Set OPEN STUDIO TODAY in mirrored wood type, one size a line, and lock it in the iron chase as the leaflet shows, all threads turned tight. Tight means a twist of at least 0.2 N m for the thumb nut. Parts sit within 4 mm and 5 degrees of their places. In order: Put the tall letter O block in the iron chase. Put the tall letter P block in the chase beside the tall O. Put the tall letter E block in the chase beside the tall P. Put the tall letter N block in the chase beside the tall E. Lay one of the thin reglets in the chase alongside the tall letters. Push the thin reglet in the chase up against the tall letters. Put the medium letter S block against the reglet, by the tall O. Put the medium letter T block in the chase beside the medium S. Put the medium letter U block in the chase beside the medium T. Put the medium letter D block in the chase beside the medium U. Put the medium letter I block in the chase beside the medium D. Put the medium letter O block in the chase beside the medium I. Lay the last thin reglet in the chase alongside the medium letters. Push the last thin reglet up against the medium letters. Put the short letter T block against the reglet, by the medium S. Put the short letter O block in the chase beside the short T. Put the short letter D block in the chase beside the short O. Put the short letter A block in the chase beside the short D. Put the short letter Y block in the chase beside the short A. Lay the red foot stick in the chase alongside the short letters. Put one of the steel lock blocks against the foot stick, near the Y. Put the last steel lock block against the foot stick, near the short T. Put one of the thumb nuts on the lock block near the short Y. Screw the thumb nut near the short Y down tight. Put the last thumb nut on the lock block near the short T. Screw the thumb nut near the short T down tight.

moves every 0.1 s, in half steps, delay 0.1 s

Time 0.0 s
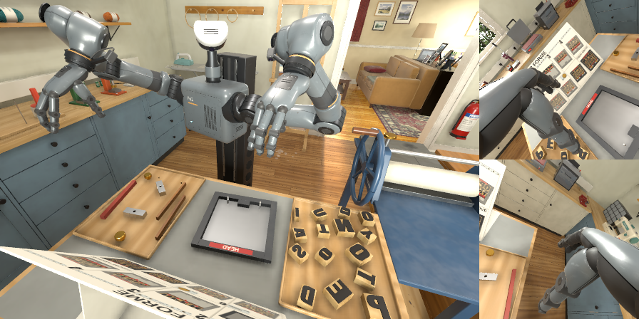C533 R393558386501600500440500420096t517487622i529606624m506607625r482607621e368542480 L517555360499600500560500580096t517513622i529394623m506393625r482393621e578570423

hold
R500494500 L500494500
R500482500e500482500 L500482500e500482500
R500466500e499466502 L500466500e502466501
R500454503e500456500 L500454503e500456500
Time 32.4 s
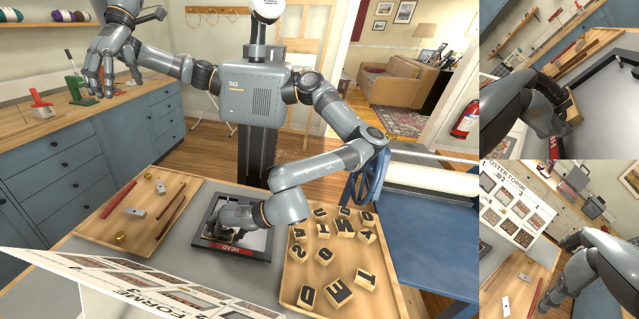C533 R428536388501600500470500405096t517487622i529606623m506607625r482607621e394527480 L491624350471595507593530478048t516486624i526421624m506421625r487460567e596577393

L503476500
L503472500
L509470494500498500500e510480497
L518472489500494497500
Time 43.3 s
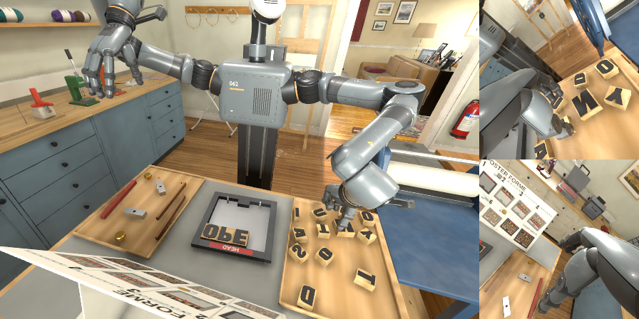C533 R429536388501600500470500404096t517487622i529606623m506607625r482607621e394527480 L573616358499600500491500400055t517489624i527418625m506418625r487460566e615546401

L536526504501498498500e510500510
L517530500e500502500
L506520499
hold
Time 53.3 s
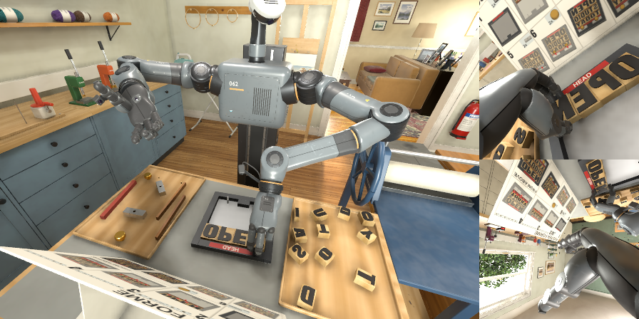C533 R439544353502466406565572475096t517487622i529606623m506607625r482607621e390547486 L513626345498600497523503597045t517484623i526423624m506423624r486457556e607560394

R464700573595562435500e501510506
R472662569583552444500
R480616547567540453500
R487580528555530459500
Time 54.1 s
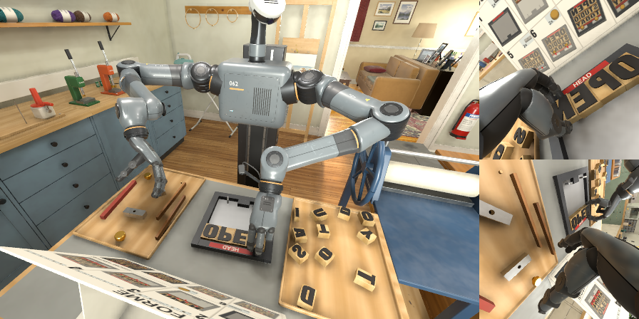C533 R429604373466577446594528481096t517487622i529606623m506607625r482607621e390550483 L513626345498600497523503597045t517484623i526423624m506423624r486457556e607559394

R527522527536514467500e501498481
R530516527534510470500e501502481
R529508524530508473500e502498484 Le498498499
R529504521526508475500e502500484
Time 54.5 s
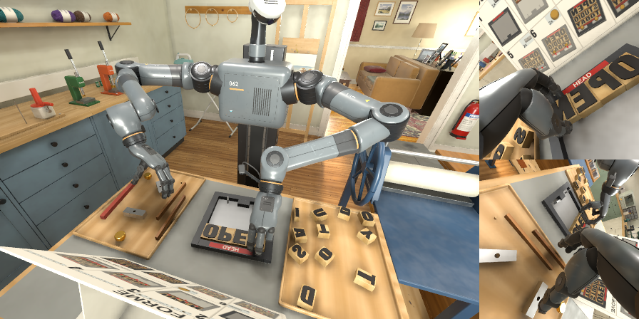C533 R435610380483594472597511477096t517487622i529606623m506607625r482607621e390549479 L513626345498600497523503597045t517484623i526423624m506423624r486457556e607560394

R527500517524506478500e502498487
R524496515520504480500e502496491
R522494514516502485500e502498491
R517494510514502488500e502498491
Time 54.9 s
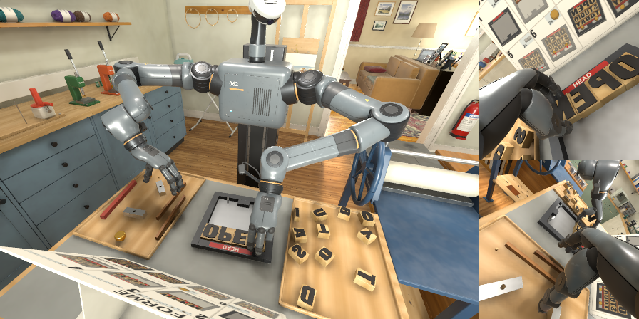C533 R441610384499599490596499473096t517487622i529606623m506607625r482607621e390549476 L513626345498600497523503597045t517484623i526423624m506423624r486457556e607560394

R514496508510502490500
R509496504506502492500
hold
hold
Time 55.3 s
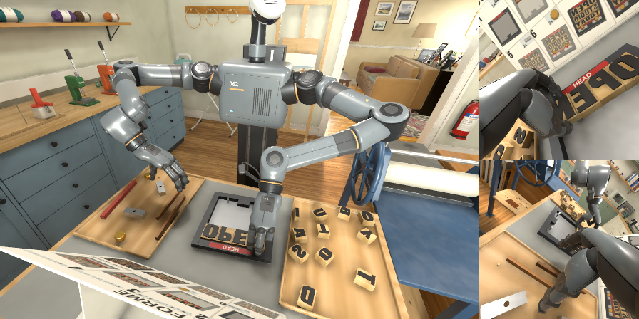C533 R445609387506600497596493472096t517487622i529606623m506607625r482607621e391549475 L513626345498600497523503597045t517484623i526423624m506423624r486457556e607560394

R500500500
hold
Rr501485501
Rr504457493
Rr505439466
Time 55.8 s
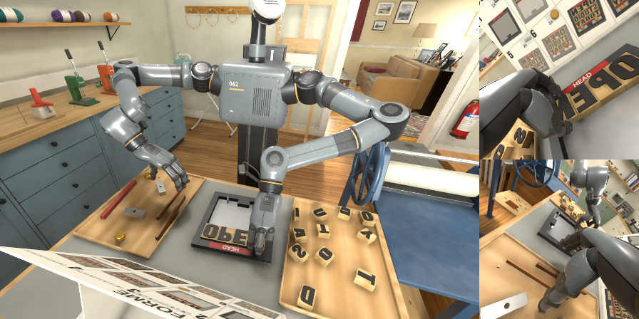C533 R445609387507600498596493472096t517487622i529606623m506607625r483597622e391549475 L513626345498600497523503597045t517484623i526423624m506423624r486457556e607560394

Rr503453449
hold
Rr500496481
Rr500499493
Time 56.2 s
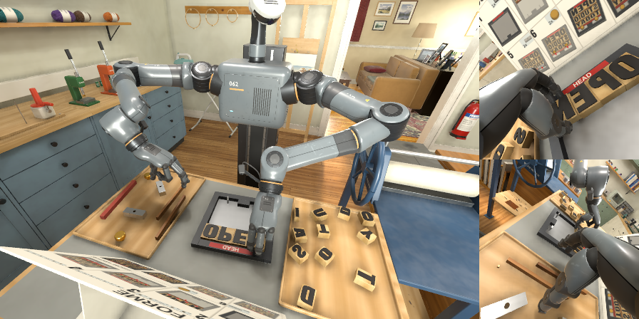C533 R445609387507600498596493472096t517487622i529606623m506607625r487540572e391549475 L513626345498600497523503597045t517484623i526423624m506423624r486457556e607560394

Rt500501501i500499501m500498500r500500495 Lt501488499i500505500m500505499
R501510498t500507502i499493501m500493500 Lt500495500i500502500m500502500
R502522497t500511502i499489501m500488500 Lt500501500i500499500m500499500
R502536497t500510501i499486500m500488500 Lt500501500m500499500
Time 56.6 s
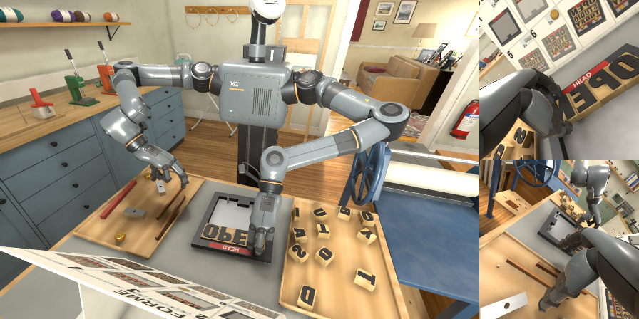C533 R445611387507600498596493472094t517491623i529601625m506602625r487540567e391549474 L513626346498600497523503597046t516485624i526422624m506422624r486457556e607560394

R505546496t500511500i499488500m500488500 L501500498t500501500i500498500m500498500
R505544496502500501500t500510500i499488500m500488500 Lt500502500i500497500m500497500
R502534497t500511500i499487500m500488500 Lt500503500i500496500m500496500
R500520500t500512500i499488500m500488500 Lm500496500
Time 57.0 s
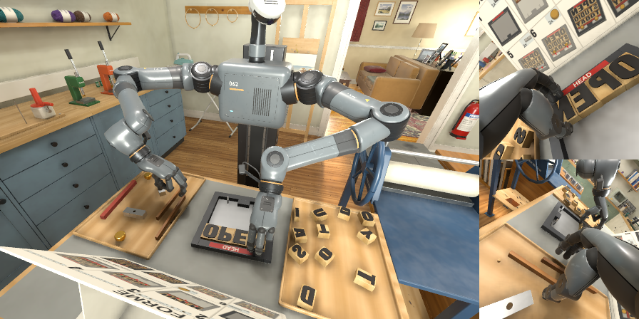C533 R446619386506600498596494472064t517505624i527584625m506586625r487540566e391553472 L513626345498600498523503597051t516488624i527420624m506420624r486457556e607560394

Rt500511500i499488500m500488500 L500496500t500501500i500497500
Rt500510500i499488500m500488500 L500484500i500499500
Rt500509500i499488500m500488500 L500468500r500501503
Rt500510500i500495500m500488500 L500446500i500501500r500502506
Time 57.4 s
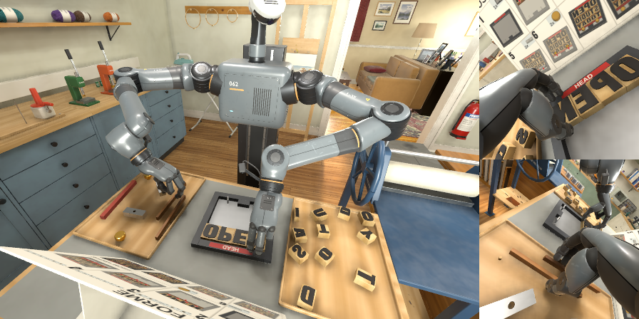C533 R445621386506600498596494472035t517518624i525568625m506571625r487540566e391554472 L513624345498600497523503597056t516489624i527417624m506417624r486457556e607559394

Rt500511500i500495500m500495500 L500426500r500503506
Rt500503500i500498500 L510426500m500500501r500502506
Rt501510497i499492498m500494498r500500499 L526442499r500501505
Rt500504500i500499500m500498500r500500501 L550466497501502498500
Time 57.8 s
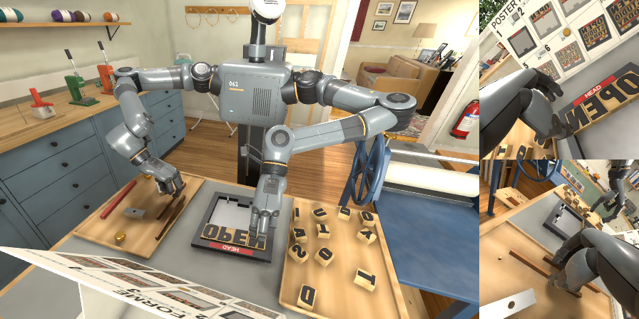C533 R445621386506600498596494472019t517527624i525562625m506564625r487540566e391554472 L515610345498600497523503597055t516489624i527418624m506417624r487460564e609553395

Rt500507498i500497499m500497499r500501500 L569484494501504498500
Rt499497501i500502501m500501501r500500501 L590496492503504500500
Rt499500501 L607500489503504500500
L614500490503504500500
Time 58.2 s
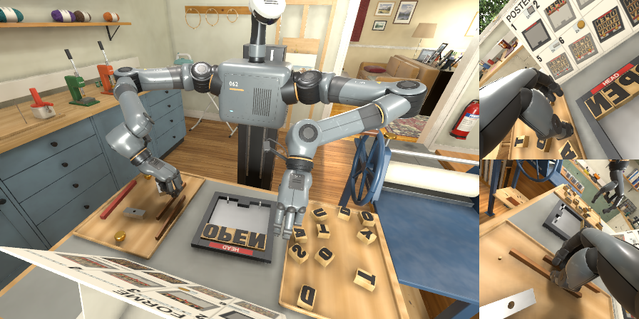C533 R445621386506600498596494472012t517532623i525560624m506560624r487540567e391554472 L531607344498600499526502597055t516489624i527418624m506417625r487460566e619547404

Rt500501500i500501500 L614498490501504498500
L614500490501504498500
R500500500 L614500490503504500500
L606500491503504500500
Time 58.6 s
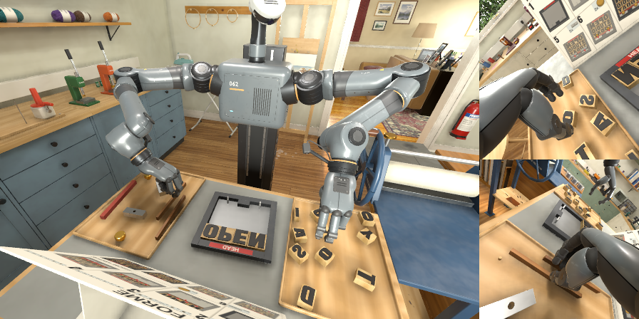C533 R446621386506600498596494472012t517533623i525561625m506561625r487540567e391554472 L556607342498600500529501596055t516489624i527418624m506417625r487460566e630537421

L590500492501504498500
L569500494
L548500496501502498500
L527502497
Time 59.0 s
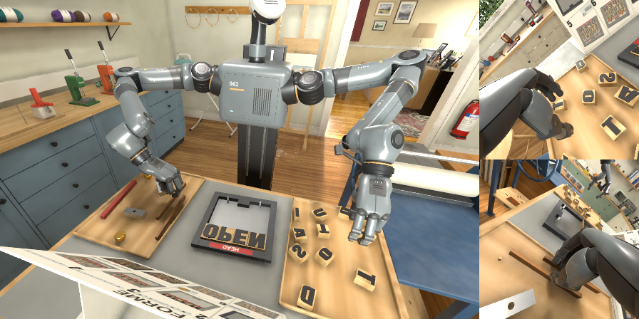C533 R446621386506600498596494472012t517532623i525561625m506561625r487540567e391554472 L573607340498600500531500595055t516489624i527418624m506417625r487460566e633530432

hold
hold
hold
R500514500
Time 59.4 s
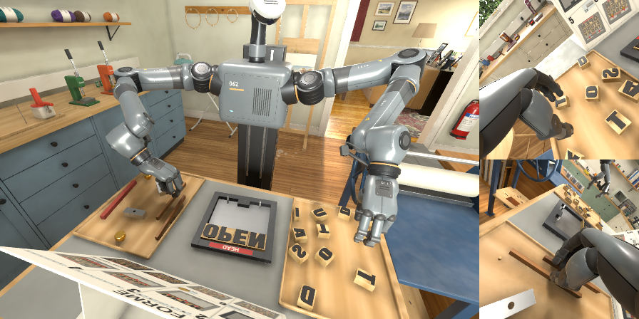C533 R446621386506600498596494472012t517532623i525561625m506561625r487540567e391554472 L576607340499600501531500595055t516489624i527418624m506417625r487460566e633529434

R500528500
R500534500e501508496
R500530500
R500518500
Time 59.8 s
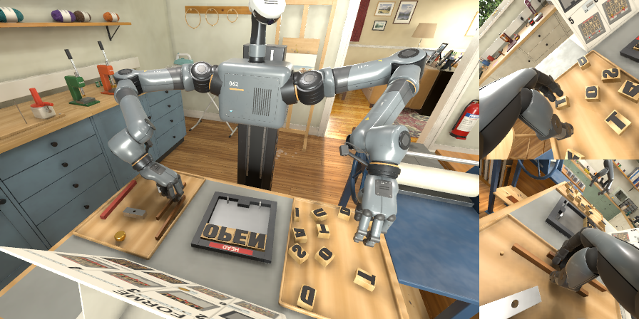C533 R445627386506600498596494471012t517532623i525561625m506561625r487540567e391556471 L575607340499600501531500595055t516489624i527418624m506417625r487460566e633529434

hold
Rm500501500
hold
R499502502
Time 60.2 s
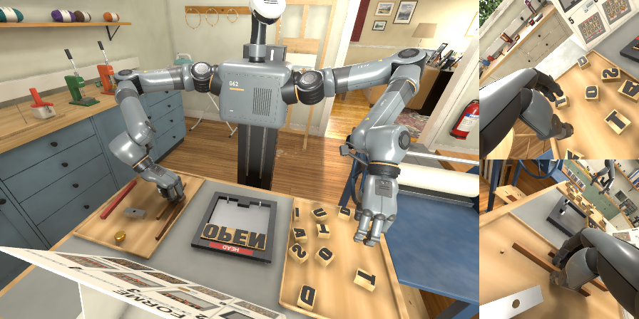C533 R446628386506600498596493472012t517532623i525561625m506560624r487540567e391556471 L576607340499600501531500595055t516489624i527418624m506417625r487460566e633529433

R499490502m500502500
R500476500
R500466500
R500468500m500499500
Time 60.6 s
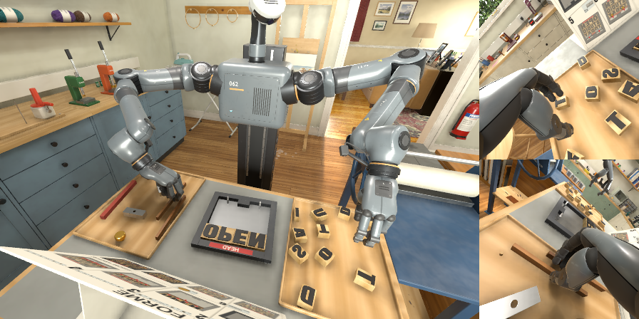C533 R445625386506600498596494471013t517532623i525561625m506562624r487540567e391556471 L575607340499600501531500595055t516489624i527418624m506417625r487460566e633529433

R500480500
hold
hold
hold
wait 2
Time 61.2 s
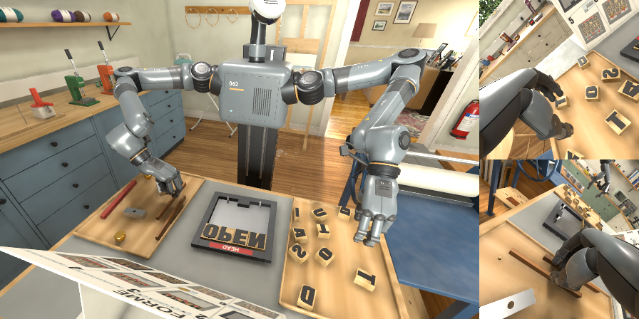C533 R445621386506600498596494472012t517533623i525561625m506561624r487540567e391554472 L575607340499600501531500595055t516489624i527418624m506417625r487460566e633529434

R500512500
R500526500
R500534500
R500532500
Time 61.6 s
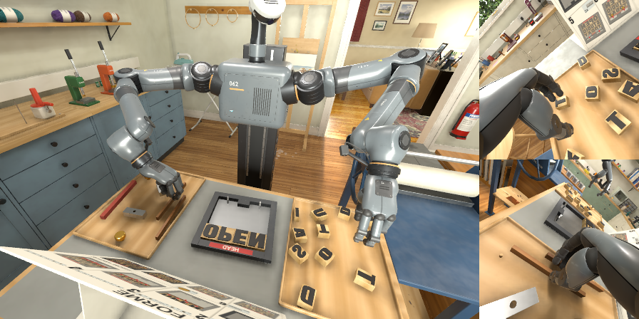C533 R445625386506600498596494471012t517533623i525561625m506561624r487540567e391555471 L576607340499600501531500595055t516489624i527418624m506417625r487460566e633529434

R502520501500502500500
hold
R499504502500500500500m500501501
hold
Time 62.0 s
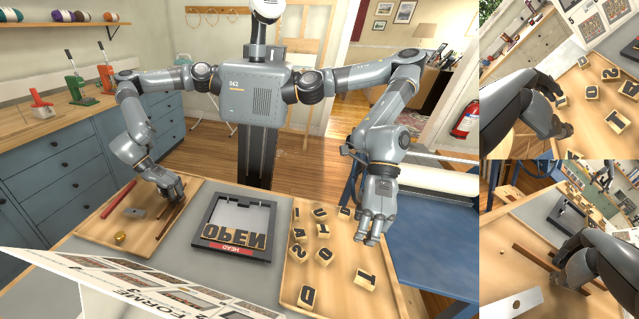C533 R446628386506600498595493471012t517533623i525561625m506560624r487540567e391557471 L576607340499600501531500595055t516489624i527418624m506417625r487460566e633529433

hold
R500490500m500501501
R500476500
R498466499
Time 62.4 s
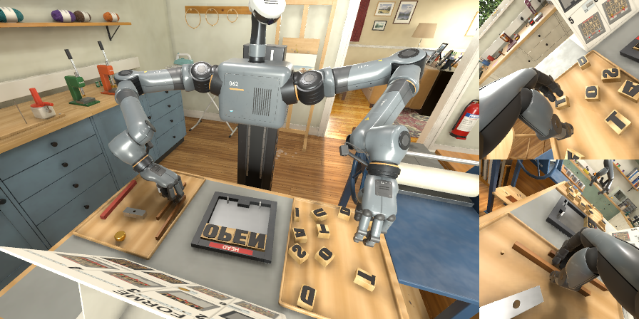C533 R446626386507600498595493471012t517533623i525561625m506562625r487540567e391557471 L575607340499600501531500595055t516489624i527418624m506417625r487460566e633529433

R500468500e499482502
R502480501m500500499e499486502
Re499494502
L500500500
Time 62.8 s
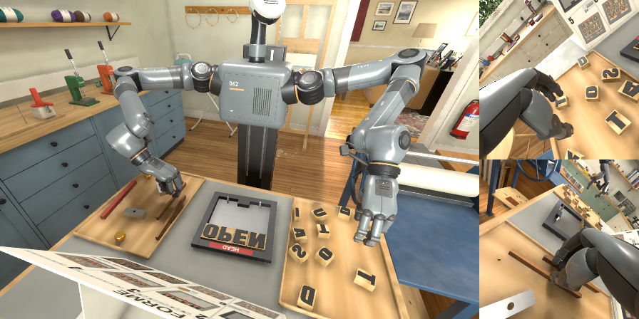C533 R446621386506600498596493471012t517533623i525561625m506561625r487540567e391554472 L576607340499600501531500595055t516489624i527418624m506417625r487460566e633529434

hold
hold
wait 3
R500514500
R499528502
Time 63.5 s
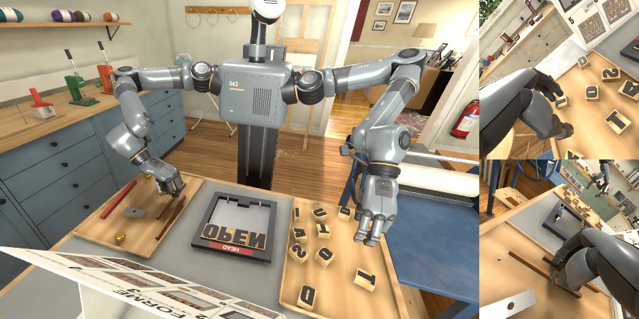C533 R446621386506600498596493471013t517533623i525561625m506562624r487540567e391554472 L576607340499600501531500595055t516489624i527418624m506417625r487460566e633529434

R499534502
R500530500
R500518500
R500506500
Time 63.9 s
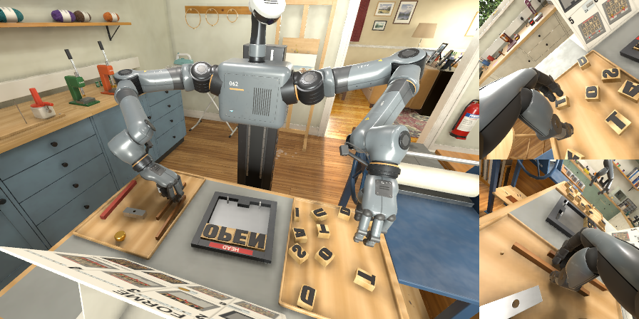C533 R445627386506600498596493471013t517533623i525561625m506562624r487540567e391557471 L575607340499600501531500595055t516489624i527418624m506417625r487460566e633529434

Rm500500501
hold
R499502502
R499492502m500501501
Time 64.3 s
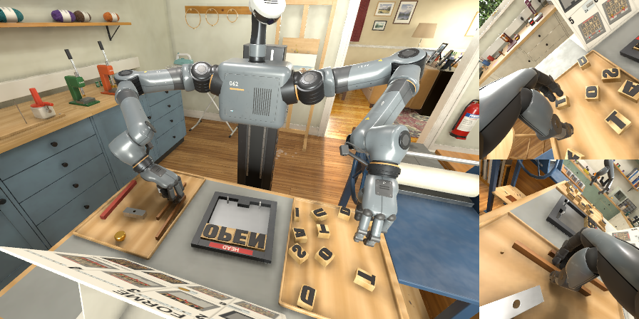C533 R446628386507600498595493471012t517533623i525561625m506561624r487540567e391557471 L576607340499600501531500595055t516489624i527418624m506417625r487460566e633529434

R500478500
R500466497
R500466500m500500499
R500480503
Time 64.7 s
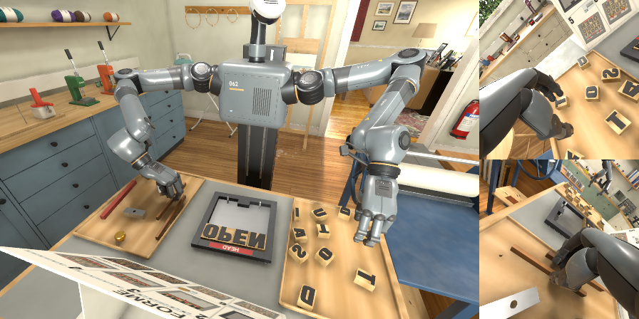C533 R445624385506600498595493471013t517533623i525561625m506562625r487540567e391555472 L575607340499600501531500595055t516489624i527418624m506417625r487460566e633529434

R500492500
hold
hold
hold
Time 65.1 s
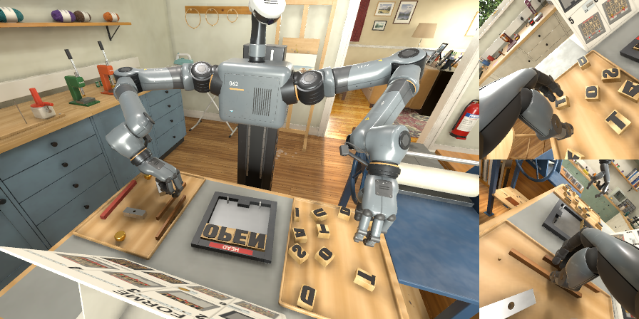C533 R446621386506600498596493471012t517533623i525561625m506562624r487540567e391554472 L575607340499600501531500595055t516489624i527418624m506417625r487460566e633529434

hold
hold
R500514500
R500528500
R500534500e501510496
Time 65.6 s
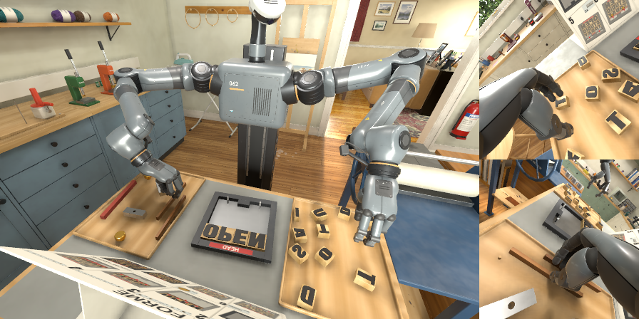C533 R446623386506600498596493471012t517533623i525561625m506562624r487540567e391555472 L576607340499600501531500595055t516489624i527418624m506417625r487460566e633529434

R500532503e501504496
R500518503500502500500
R500504500
Rm500500501
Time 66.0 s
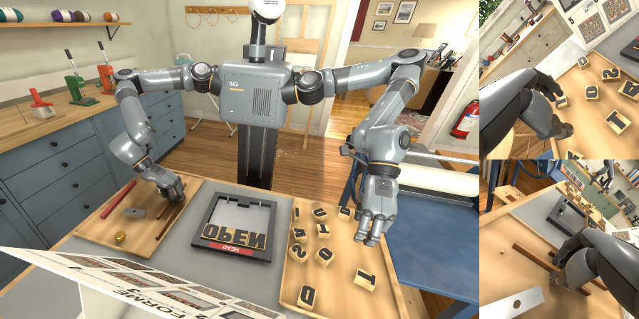C533 R446628386507600498595493470012t517532623i525561625m506561624r487540567e391556471 L576607340499600501531500595055t516489624i527418624m506417625r487460566e633529434

hold
hold
R500490500
R498476499
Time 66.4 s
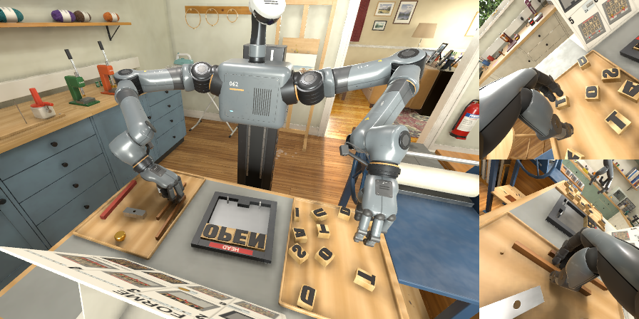C533 R446628386507600498595493470012t517532623i525561625m506561625r487540567e391556471 L576607340499600501531500595055t516489624i527418624m506417625r487460566e633529434

R498466499
R500468500
R502480501
hold
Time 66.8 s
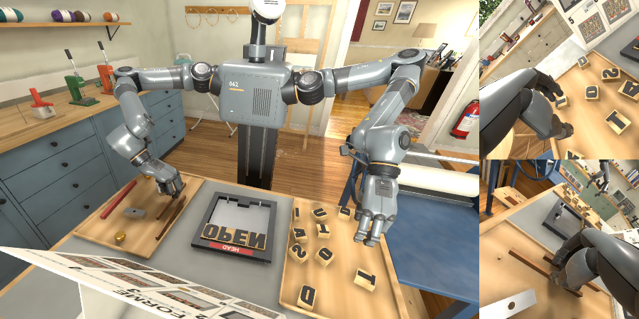C533 R446621386506600498595493470012t517532623i525561625m506561625r487540567e391554472 L576607340499600501531500595055t516489624i527418624m506417625r487460566e633529434

hold
hold
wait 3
R499514502
R499528502
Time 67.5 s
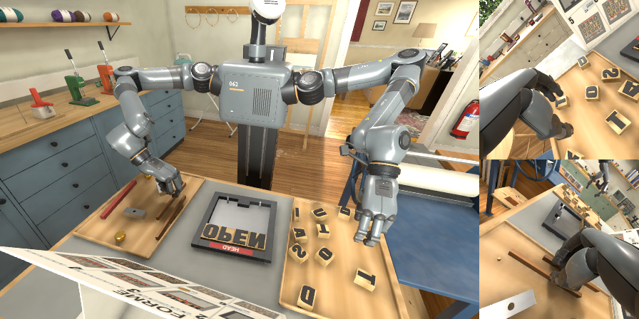C533 R446621386506600498595493470012t517532623i525561625m506561625r487540567e391553472 L576607340499600501531500595055t516489624i527418624m506417625r487460566e633529434

R500534500
R500530500
R500518500
hold
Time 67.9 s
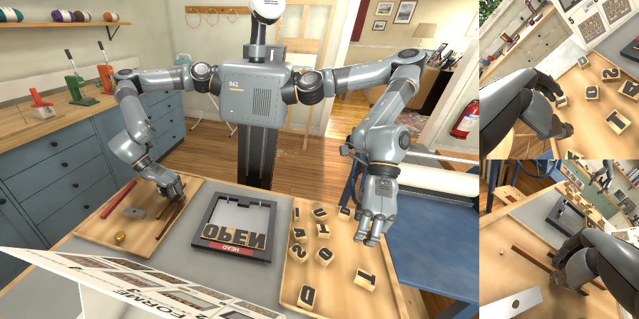C533 R445627386506600498595493470012t517532623i525561625m506561625r487540567e391556471 L575607340499600501531500595055t516489624i527418624m506417625r487460566e633529434

hold
hold
R499490502m500501500
R499476502
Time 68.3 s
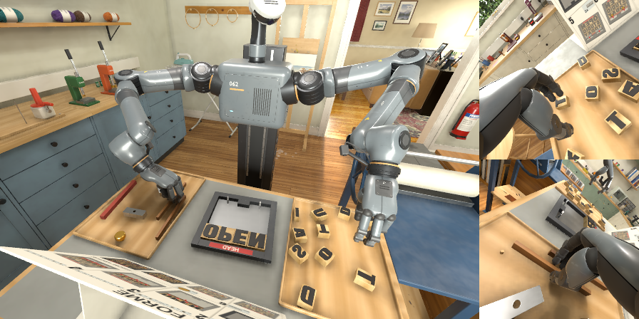C533 R446628386507600498595493470012t517532623i525561625m506561625r487540567e391557471 L576607340499600501531500595055t516489624i527418624m506417625r487460566e633529434

R500468500
R501468498
R500480500
R500492500
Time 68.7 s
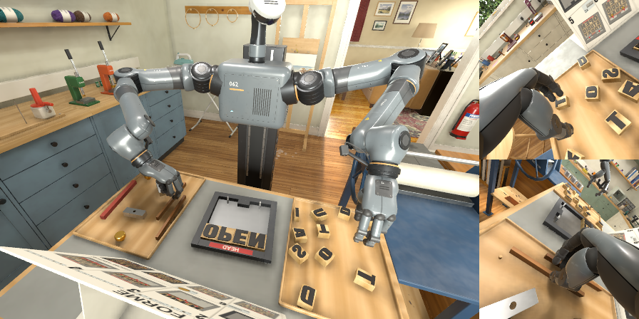C533 R445622386506600498595493470013t517532623i525561625m506562625r487540567e391554472 L576607340499600501531500595055t516489624i527418624m506417625r487460566e633529434

hold
hold
hold
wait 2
R500514500
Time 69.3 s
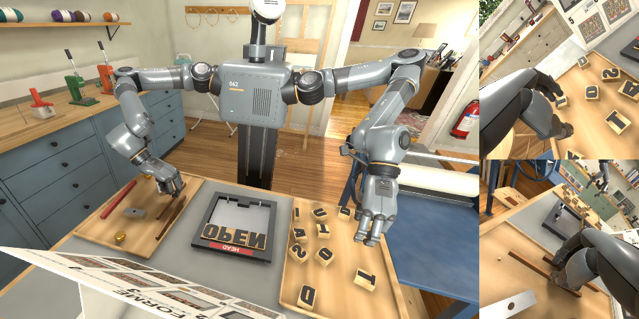C533 R446621386506600498595493470013t517532623i525561625m506562625r487540567e391554472 L576607340499600501531500595055t516489624i527418624m506417625r487460566e633529434

R500528500
R499534502
R499530502e502508494
R502518501e502504494
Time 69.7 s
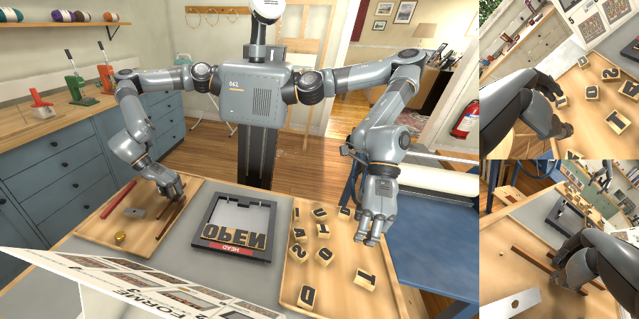C533 R445627386506600498595493470013t517532623i525561625m506562625r487540567e391556472 L575607340499600501531500595055t516489624i527418624m506417625r487460566e633529434

Re501498496
hold
hold
R500490500
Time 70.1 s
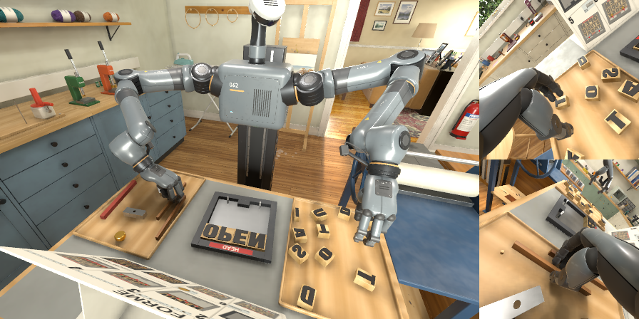C533 R446628386507600498595493470012t517532623i525561625m506561624r487540567e391556471 L576607340499600501531500595055t516489624i527418624m506417625r487460566e633530434

R499476502
R500466500
R500468500
R500480500
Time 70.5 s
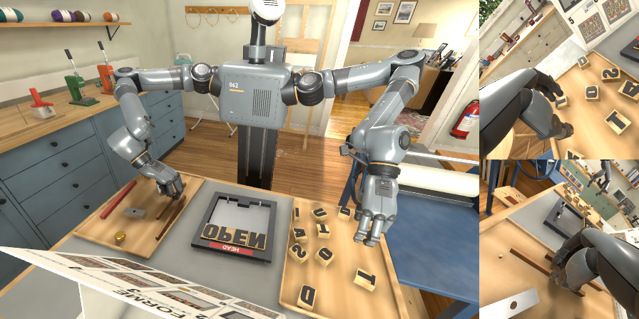C533 R446623386506600498595493470013t517532623i525561625m506562625r487540567e391554472 L576607340499600501531500595055t516489624i527418624m506417625r487460566e633530434

hold
hold
R498492499t500499500i500501500m500501500
R498484496
R495486484
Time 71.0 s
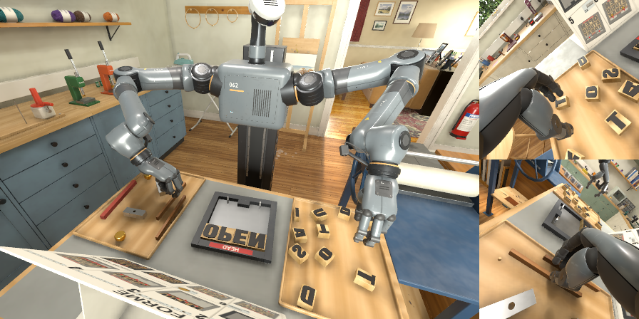C533 R445621386506600498595493470013t517532623i525562625m506562625r487540567e391553472 L575607340499600501531500595055t516489624i527418624m506417625r487460566e633530434

R492496474
R490508473498498499500
R489516477
R494514488
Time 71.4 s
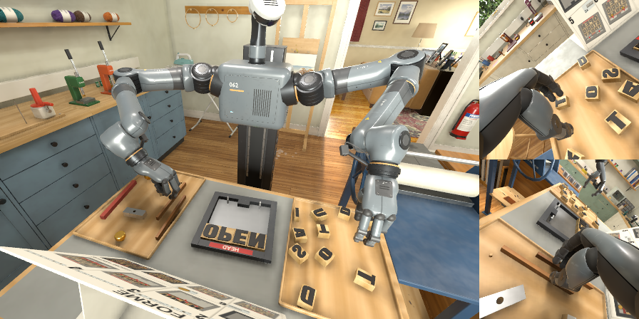C533 R444620381507600498595493471014t517532623i525562625m506562625r487540567e392555469 L576607340499600501531500595055t516489624i527418624m506417625r487460566e633530434

hold
R502500501
hold
R500502500
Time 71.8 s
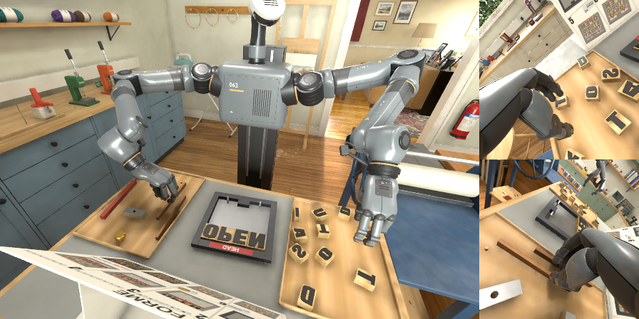C533 R443621380507600498595493471014t517532623i525562625m506562625r487540567e392556468 L576607340499600501531500595055t516489624i527418624m506417625r487460566e633530434

R500514500
R500526500
R500532500
R500530500500502500500
